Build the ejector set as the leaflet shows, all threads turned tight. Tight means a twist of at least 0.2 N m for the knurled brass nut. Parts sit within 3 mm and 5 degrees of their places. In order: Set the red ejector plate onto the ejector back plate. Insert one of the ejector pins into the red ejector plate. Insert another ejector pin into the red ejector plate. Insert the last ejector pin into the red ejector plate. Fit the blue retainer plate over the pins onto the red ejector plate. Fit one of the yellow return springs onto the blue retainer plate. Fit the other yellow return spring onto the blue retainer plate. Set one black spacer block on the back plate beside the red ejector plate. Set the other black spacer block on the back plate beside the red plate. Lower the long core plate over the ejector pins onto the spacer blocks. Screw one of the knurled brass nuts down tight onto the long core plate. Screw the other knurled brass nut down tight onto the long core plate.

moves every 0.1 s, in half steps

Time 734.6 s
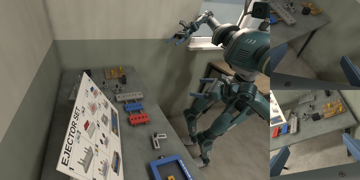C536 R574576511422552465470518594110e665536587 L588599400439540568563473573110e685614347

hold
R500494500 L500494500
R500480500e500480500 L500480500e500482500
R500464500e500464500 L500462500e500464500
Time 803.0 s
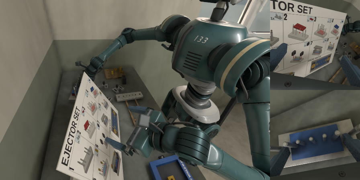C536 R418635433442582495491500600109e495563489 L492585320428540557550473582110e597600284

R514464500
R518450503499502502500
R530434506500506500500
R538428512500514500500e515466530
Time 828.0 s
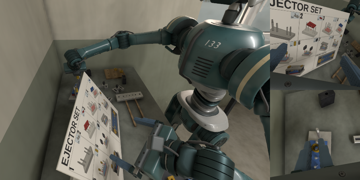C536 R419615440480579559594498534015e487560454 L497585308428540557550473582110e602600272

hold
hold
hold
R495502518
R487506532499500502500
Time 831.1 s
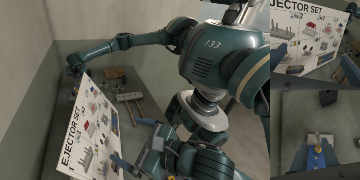C536 R417622444479579558594499535028e488563455 L497585308428540557550473582110e602600272

R498454503502476501500
R497470505503468500500
R495482507500462500500
R496492509500460500500
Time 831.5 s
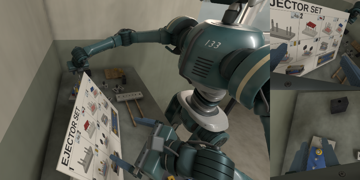C536 R416614446464578551582500557028e491560464 L497585307428540557550473582110e602600272

R498494513502460501500
R497492515502462501500
R496490519500462500500
R499492526500460500500
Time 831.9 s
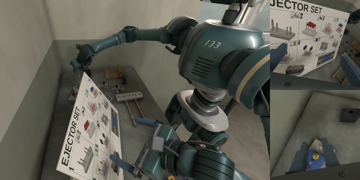C536 R415612449452577542565499576028e496557475 L497585308428540557550473582110e602600272

R502492533502460501500
R503494541502460501500
R503496551500460500513
R503498566499460502500
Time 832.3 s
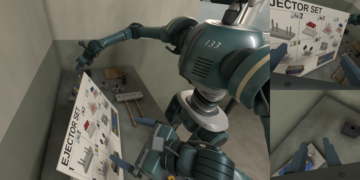C536 R416611459440577524537500593037e506554488 L497585308428540557550473582110e602600272

R505500577499462502534
R508506583500462500500
R508514583500460500520
R508518576500460500500
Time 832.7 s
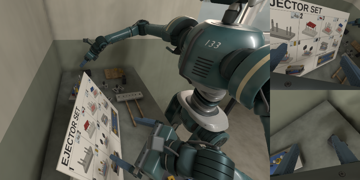C536 R417612476435576506509500600070e519551499 L497585308428540557550473582110e602600272

R506518565500460503500
R504518549500460503500
R504520539502460501500
R504520529500460500500
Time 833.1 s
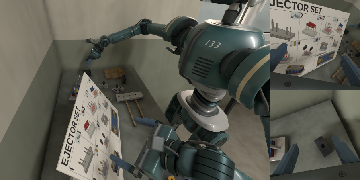C536 R418616486435575489484500599070e524549502 L497585308428540557550473582110e602600272

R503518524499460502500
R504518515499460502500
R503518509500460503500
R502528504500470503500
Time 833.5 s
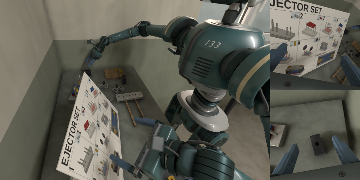C536 R419620490440574469454500589070e522552501 L497585308428540557550473582110e602600272

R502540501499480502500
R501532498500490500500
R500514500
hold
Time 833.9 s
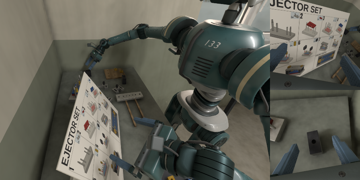C536 R419625490442574465449500586070e520556499 L497585308428540557550473582110e602600272

hold
hold
hold
R506500470500498500500
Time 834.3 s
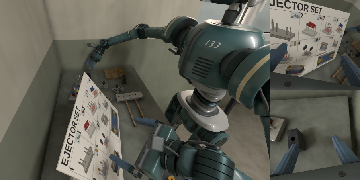C536 R419625490442574465449500586070e520556499 L497585308428540557550473582110e602600272

R513500443
R514498431500496500500
R513498443501496498500
R508500464
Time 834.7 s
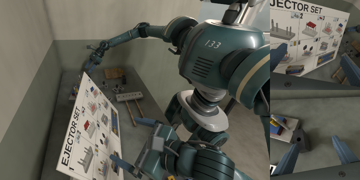C536 R422625477444574464447500585070e521554500 L497585308428540557550473582110e602600272

hold
hold
hold
R504498481500498500500
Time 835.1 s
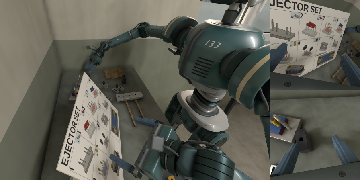C536 R422625476444574464447500585070e521554500 L497585308428540557550473582110e602600272

R507498461500496500500
R509498455499496502500
R509498460
R506500477500498500500
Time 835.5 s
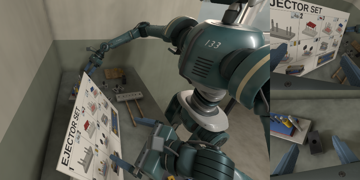C536 R423625468444574463445500583070e522553500 L497585308428540557550473582110e602600272

R503500492
hold
hold
R500514500500500500486
R499530502498498499472e487504491
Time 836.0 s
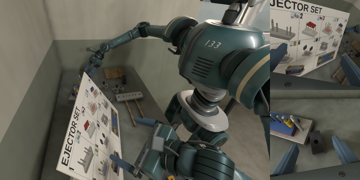C536 R424626467444574463444500583068e521554500 L497585308428540557550473582110e602600272

R500540500e484510489
R498536499500500500500e490514490
R502526501
hold
